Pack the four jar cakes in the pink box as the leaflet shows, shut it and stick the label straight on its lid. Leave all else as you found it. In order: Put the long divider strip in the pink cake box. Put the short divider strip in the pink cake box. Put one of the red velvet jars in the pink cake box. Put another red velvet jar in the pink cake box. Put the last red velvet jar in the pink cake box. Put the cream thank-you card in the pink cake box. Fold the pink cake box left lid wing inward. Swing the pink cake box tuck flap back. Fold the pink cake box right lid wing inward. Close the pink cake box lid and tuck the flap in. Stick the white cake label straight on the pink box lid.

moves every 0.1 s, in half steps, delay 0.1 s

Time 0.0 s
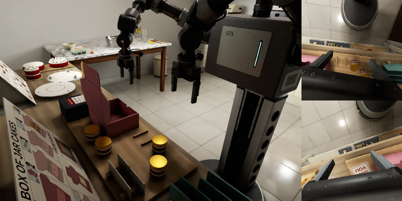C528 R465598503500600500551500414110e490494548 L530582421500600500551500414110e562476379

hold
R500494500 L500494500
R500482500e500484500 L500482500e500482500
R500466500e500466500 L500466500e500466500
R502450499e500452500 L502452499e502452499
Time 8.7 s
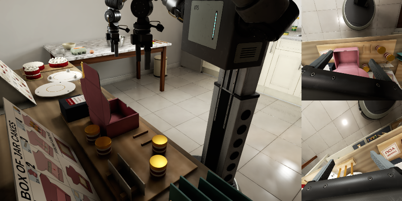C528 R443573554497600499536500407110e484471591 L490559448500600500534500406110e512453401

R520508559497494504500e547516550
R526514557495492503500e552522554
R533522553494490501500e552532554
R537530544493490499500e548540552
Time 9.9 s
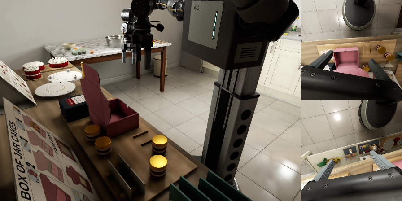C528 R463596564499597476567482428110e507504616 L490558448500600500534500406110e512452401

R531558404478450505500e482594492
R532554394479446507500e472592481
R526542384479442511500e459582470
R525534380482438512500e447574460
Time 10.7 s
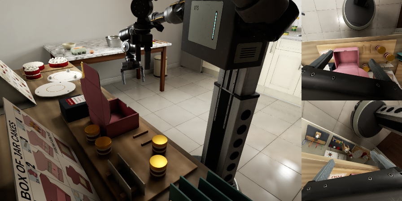C528 R474612522516589457599484504110e488533601 L490558448500600500534500406110e512453401

R518500411492430523500e424508430
R517496421493430524500e424496425
R510494434495430525500e426482424
R504492448500434525500e433476425
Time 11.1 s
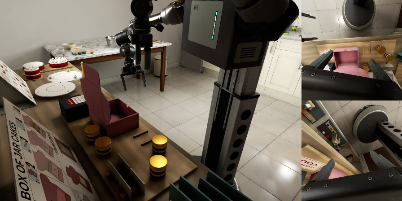C528 R477612504522589461586501550110e474533587 L490559448500600500534500406110e512453401

R501490459502434526500e436468423
R496488471504438525500e443458426
R490488481506440524500e448448432
R484486491509444525500e455446433
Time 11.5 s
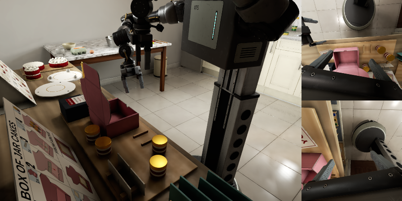C528 R477610497521594472555512583110e462525573 L490559448500600500534500406110e512453401

R481486499510448524500e463444438
R477486503511452521500e469444442
R475486509512456518500e474442448
R474484511512462518500e480444454
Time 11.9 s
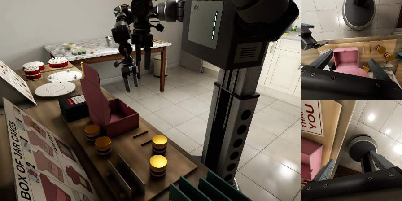C528 R473608497514598485520512597110e455514561 L490558448500600500534500406110e512453401

R474484514511468517500e486448457
R475484513512472514500e488454465
R477486512511476512500e491460471
R481488510510480510500e493466474
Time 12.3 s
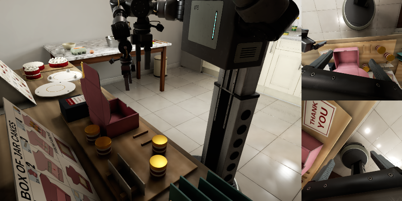C528 R468605499505600495498505600110e453505554 L490558448500600500534500406110e512453401

R484490508506484508500e497474481
R488492507506490506500e498484488
Re499492494
R498496501501498502500
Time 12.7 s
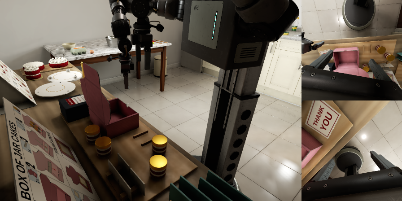C528 R465603501500600500488500599110e453501551 L490559448500600500534500406110e512453401

R500498500
hold
hold
R462516471500476500500 L497524456500482500460
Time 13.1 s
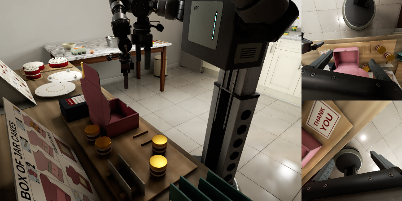C528 R464603501500600500487500599110e453501551 L490558448500600500534500406110e512453401

R423530441500450500500 L493546415500464500460
R400540419502432499500e484516418 L491562385500444500460
R398540416502428499500e487512407 L489562381500432500460
R398538419500428500500 L492562384500424500460
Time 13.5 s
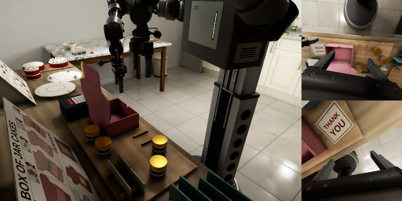C528 R450608490501600500455500589110e450504537 L488567432500600500558500419084e510460385

R408534429498436501500 L494560390500424500460
R439522453498458501500 L494558392500424500461
R474510480499482503500 L493558388500426500500e515568397
L492560387498426501500e520588392
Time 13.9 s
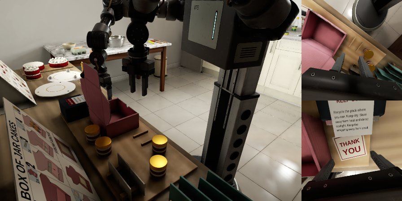C528 R435614478501600500426501568110e450508524 L487579410501600500591500458028e511471366

L493560386498424501500e529586396
L494560390498424501500e533578410
L492558391498424501500e538576418
L491560389500424500500
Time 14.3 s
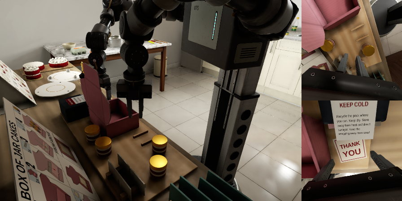C528 R435614478500600500426500567110e450507525 L485591388500600500600500509025e517488347

R500500500 L493560388500428500500
L493560388498438501500
L493556397498450501500e537562455
L494536433499470503500e529550469
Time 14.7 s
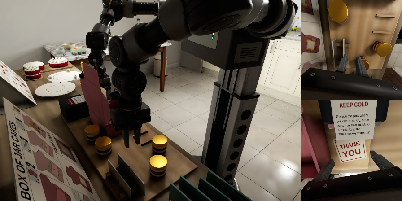C528 R435614478500600500426500567110e450507525 L483603366501600500585499553025e525500336

L498516471e515526485
L499500498
hold
hold
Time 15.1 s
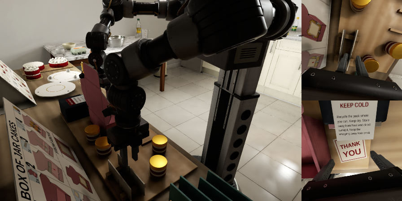C528 R435614478500600500426500567110e450507525 L483607359500600500579500561025e527503334

hold
L499528498
L497554499
L500562500
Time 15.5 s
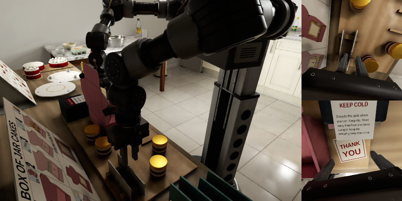C528 R435614478500600500426500567110e450508525 L483610359500600500579500561025e526507335

L498544501500500500476
L500524500
hold
hold
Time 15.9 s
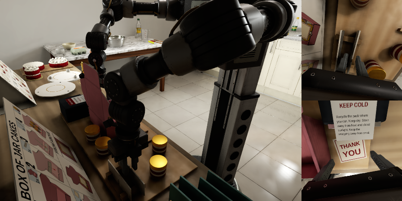C528 R435614478500600500426500567110e450507525 L482618360500600500579500561016e525511335

hold
hold
L501496502
L501484502
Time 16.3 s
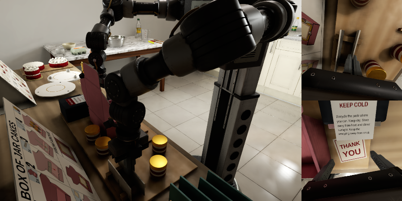C528 R435614478500600500426500567110e450508525 L483617359500600500579500561002e525511335

L501466502
L500442500
L500424504
L504412529
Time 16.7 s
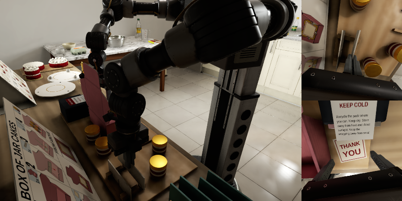C528 R435614478500600500426500567110e450507525 L482608360499600500579501561002e527504334

L509414563e489440517
L512442598
L514472624
L516496636
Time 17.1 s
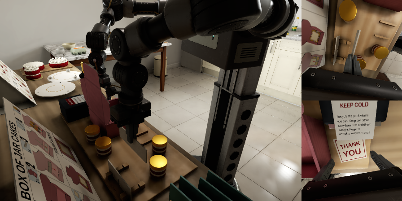C528 R435614478500600500426500567110e450507525 L485595377499600500579501561002e522496339

L511500639
L495502634
L472502630e428504602
L444502620
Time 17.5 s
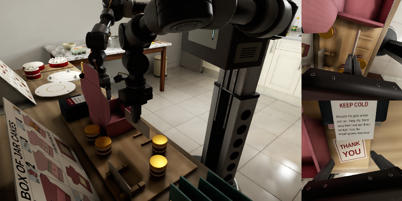C528 R435614478500600500426500567110e450507525 L484596403500600500579500561002e509498356

L422502612
L411502604
L407500602
L408502599
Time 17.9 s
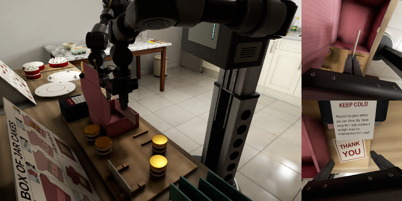C528 R435614478500600500426500567110e450507525 L467596425501600500579500561002e498500379

L412502594
L443500562
L476498527
L496500500
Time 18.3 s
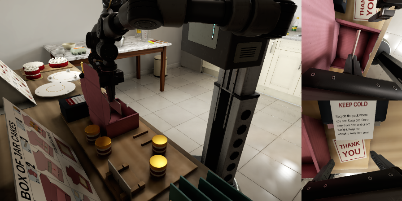C528 R435614479500600500426500567110e450507525 L455596438500600500579500561002e494502397

hold
L500500496
L500516500
L501544502
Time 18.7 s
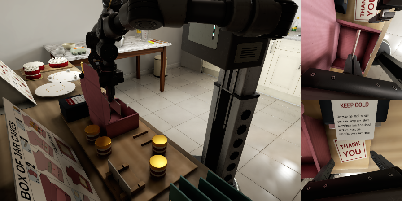C528 R435614478500600500426500567110e450507525 L455597438500600500579500561002e494502397

L500570500
L501574497
L500568500
L501554502
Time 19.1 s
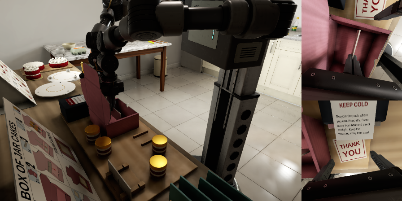C528 R435614478500600500426500567110e450507525 L455611437500600500579500561002e494512399

L501540502
L500526500
L499514498
L499506498
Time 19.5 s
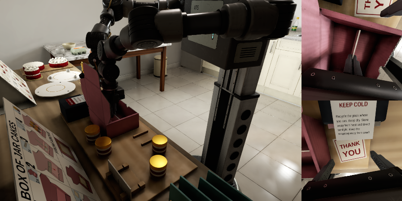C528 R435614478500600500426500567110e450507525 L455617438500600500579500561002e494517401

hold
L503500501
hold
hold
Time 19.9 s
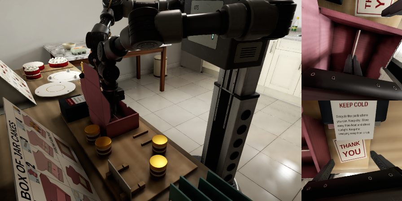C528 R435614478500600500426500567110e450507525 L456617438500600500579500561002e494517400

hold
L500502500
L500506500
L500508500
L500506500
